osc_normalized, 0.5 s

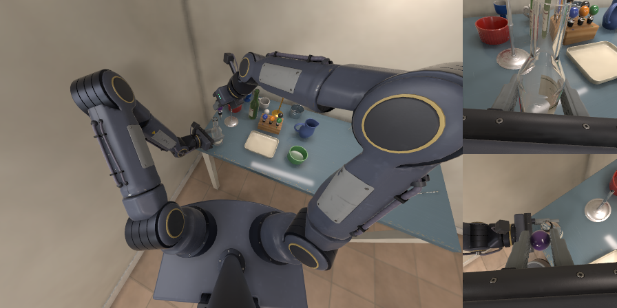R 482 77 288, 29 50 -82, 67 -71 -20, 27. L 508 101 77, 65 -66 -37, -71 -70 0, 51. Base. Camera 39 5 706, 49 3 -87, 6 -100 0

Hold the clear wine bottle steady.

[0.125, 0.170, -0.117, 0.000, 0.000, 0.000, 0.69, -0.001, 0.003, -0.001, 0.000, 0.000, 0.000, 0.24, 0.000, 0.000, 0.000]
